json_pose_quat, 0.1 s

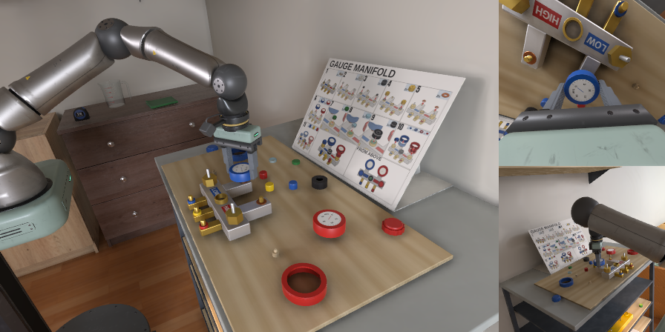R 575 -217 69, 0 0 -100, -52 85 0, 63. Camera 349 -864 439, 32 83 -46, 91 -41 -11
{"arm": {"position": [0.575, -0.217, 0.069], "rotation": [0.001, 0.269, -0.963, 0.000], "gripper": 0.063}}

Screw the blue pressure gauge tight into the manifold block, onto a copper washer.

{"arm": {"rotation": [0.001, 0.261, -0.965, 0.000], "gripper": 0.078}}
